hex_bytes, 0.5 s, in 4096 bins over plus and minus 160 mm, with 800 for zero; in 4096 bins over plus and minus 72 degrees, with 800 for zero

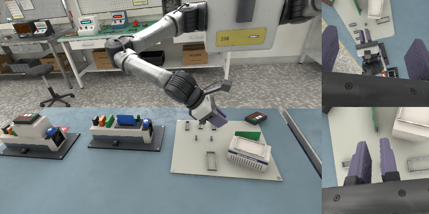R 149 379 429, 70 71 -11, -15 -1 -99, 16. L 314 103 316, -8 100 -1, -57 -6 -82, 94. Base. Camera 476, -6 58 81, 99 11 0

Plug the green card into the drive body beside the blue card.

9F77E5B3B800800800D4D800800800800800800000800800800
